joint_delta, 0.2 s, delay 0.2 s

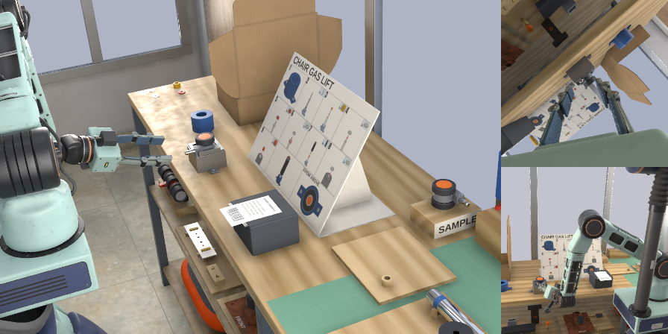R joints -87 56 -5 117 -103 65 20, 346 437 862, 93 16 -32, 0 90 43, 54. Torso joints 345. Base. Camera 45 -1159 1668, 28 83 -48, 93 -36 -8

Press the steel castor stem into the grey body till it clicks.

R487453510523528508469504 B500500500
